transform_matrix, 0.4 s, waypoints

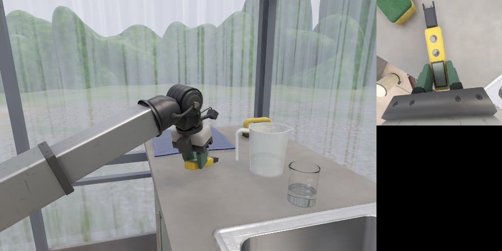R 750 -312 995, 28 0 -96, 2 -100 1, 31. Camera 152 -662 1288, 82 51 -27, 53 -85 -2
matrix: 0.958 0.020 0.285 0.750 0.021 -1.000 -0.003 -0.312 0.285 0.009 -0.959 0.995; gripper: 0.031

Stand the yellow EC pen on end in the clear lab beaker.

matrix: 0.891 0.437 0.123 0.738 0.433 -0.900 0.053 -0.351 0.134 0.006 -0.991 1.013; gripper: 0.000
